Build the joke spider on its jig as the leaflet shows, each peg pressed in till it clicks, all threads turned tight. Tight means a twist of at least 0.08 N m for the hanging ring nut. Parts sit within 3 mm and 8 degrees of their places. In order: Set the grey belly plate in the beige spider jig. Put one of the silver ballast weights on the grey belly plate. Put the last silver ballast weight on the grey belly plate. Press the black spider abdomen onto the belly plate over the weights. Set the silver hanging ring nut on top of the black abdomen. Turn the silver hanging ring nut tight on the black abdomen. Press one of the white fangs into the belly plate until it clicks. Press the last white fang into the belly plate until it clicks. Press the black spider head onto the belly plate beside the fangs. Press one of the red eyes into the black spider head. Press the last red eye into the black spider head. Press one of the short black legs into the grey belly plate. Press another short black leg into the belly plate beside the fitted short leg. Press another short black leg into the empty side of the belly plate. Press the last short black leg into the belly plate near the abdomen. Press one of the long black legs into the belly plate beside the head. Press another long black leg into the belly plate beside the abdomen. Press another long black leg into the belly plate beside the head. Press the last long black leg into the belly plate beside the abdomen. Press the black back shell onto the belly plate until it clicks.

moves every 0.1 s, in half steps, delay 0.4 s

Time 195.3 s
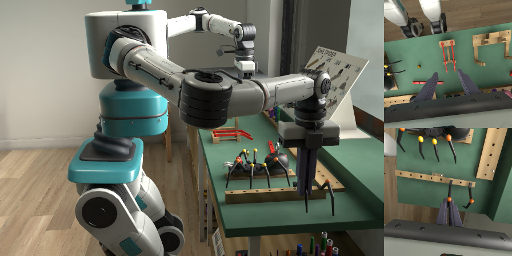C518 R564609461500600501600500507006e503540415 L543592590500600500493500600064e505516654

R412494560502584501500
R413502568502588501500
R422502574502590501500
R430502580500590503500
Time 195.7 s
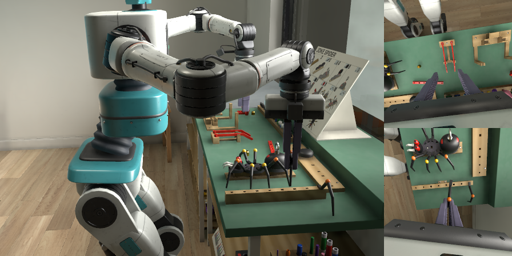C518 R554594467501600500597499476006e502534413 L543592590500600500493500600064e505516654

R441500585500590503500
R450500592502590501500
R463500599502590501500e572516575
R471502605502590501500e574512588
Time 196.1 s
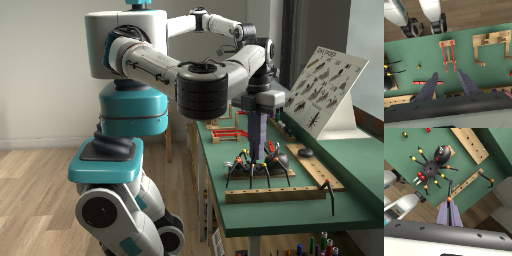C518 R536594482501600500562499421006e502535414 L543592590500600500493500600064e505516654

R479508611502592501500e573496600
R483518616502594501500e563504610
R489532593500574500500e541520589
R494544560501548498500
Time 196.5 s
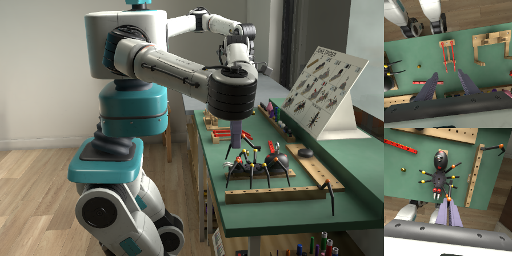C518 R526594503500600499500499400006e516539427 L543592590500600500493500600064e505516654

R499546529503524500500
R501542508503508500500
R502534501
R500524500
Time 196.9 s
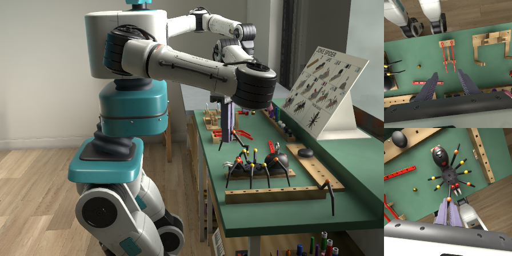C518 R522599524499600499444499417006e530541449 L543592590500600500493500600064e505516654

R498514499
R501508498
hold
hold
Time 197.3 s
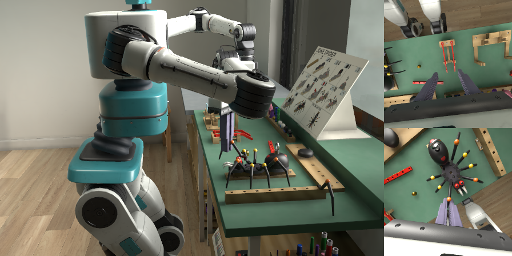C518 R522608526500600500438500421006e529547452 L543592590500600500493500600064e505516654

hold
R500500500500502500500
R501502498
R501506498
R501510498
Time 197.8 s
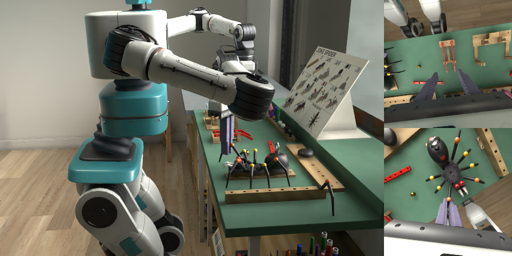C518 R522609526500600500438500421006e529548452 L543592590500600500493500600064e505516654

R500512500
R500510500
R500508500
R500506500500500500500
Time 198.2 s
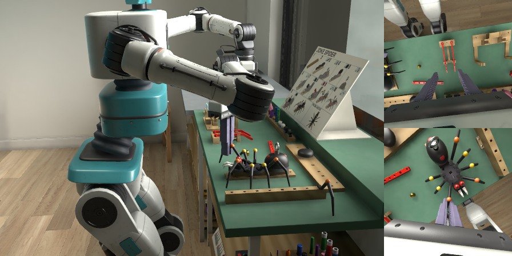C518 R523610526500600500438500422006e529548451 L543592590500600500493500600064e505516654

hold
hold
R500500500500500500510
hold
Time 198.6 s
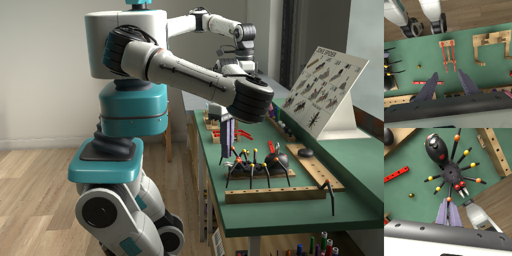C518 R523612526500600500438500422006e528549451 L543592590500600500493500600064e505516654

hold
hold
hold
hold
R500492500
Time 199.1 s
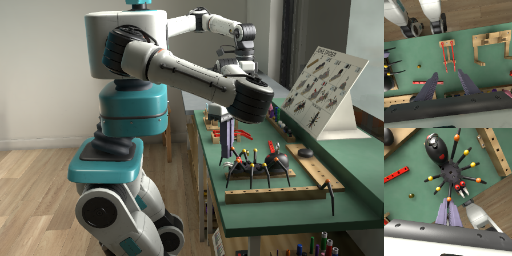C518 R523612526500600500438500422007e528549451 L543592590500600500493500600064e505516654

R500480500
R500462500
R500444500
R500446500
R501470498
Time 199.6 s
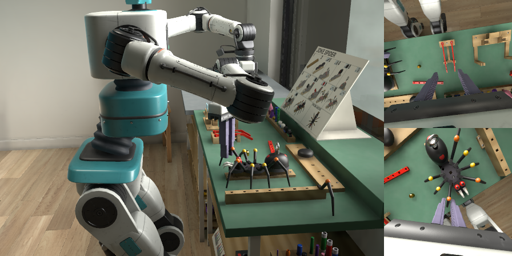C518 R523611526500600500437500422016e528549451 L543592590500600500493500600064e505516654

R513490489500500500494
R534498473
R554500460500500500484
R565500451
